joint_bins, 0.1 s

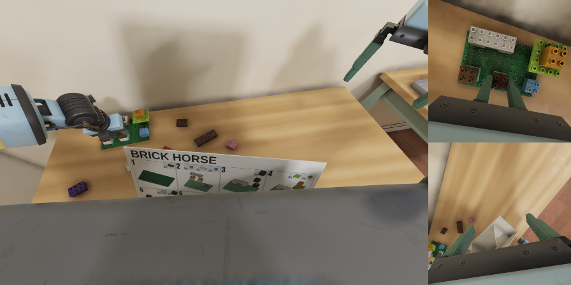R joints 134 68 -79 117 -71 110 -87, 400 -340 352, 0 0 -100, -65 -76 0, 110. L joints 123 57 -125 105 -113 53 -110, 530 350 46, 29 5 -95, 19 -98 0, 31. Torso joints 401. Base. Head -3 60. Camera 182 -4 549, 50 -3 -87, -5 -100 0

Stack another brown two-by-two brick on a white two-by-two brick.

128 128 128 128 128 128 128 255 128 128 128 128 128 128 128 117 128 128 128 128 128 128
